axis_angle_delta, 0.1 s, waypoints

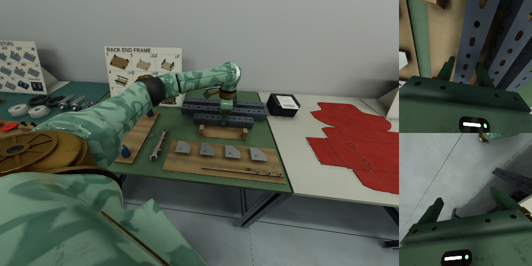R 342 -457 207, 0 -1 -100, 0 100 -1, 110. L 618 302 39, 1 0 -100, 82 58 1, 49. Base. Head 42 46. Camera 180 54 448, 51 47 -72, 67 -74 0

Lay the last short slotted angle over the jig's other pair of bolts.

right position: 0.0 0.1 -0.1; rotation: 0.98 0.18 -0.08 0.4
left position: 0.0 0.0 0.1; gripper: 0.9
base: 0.0 0.0 0.0
head: -0.2 0.0
